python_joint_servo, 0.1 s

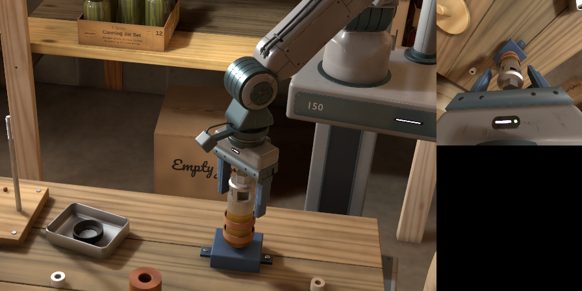R joints -16 49 -46 102 45 49 162, 558 -143 136, 0 0 -100, -54 -84 0, 80. Torso joints 588. Base. Camera 1580 41 879, -83 -19 -52, -25 97 5
arm.servo_j([-0.284, 0.852, -0.795, 1.783, 0.791, 0.854, 2.821])
arm.gripper.move(0.080)
torso.move(0.588)
base.move(0.000, 0.000, 0.000)

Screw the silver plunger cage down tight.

arm.servo_j([-0.286, 0.850, -0.796, 1.786, 0.790, 0.853, 2.822])
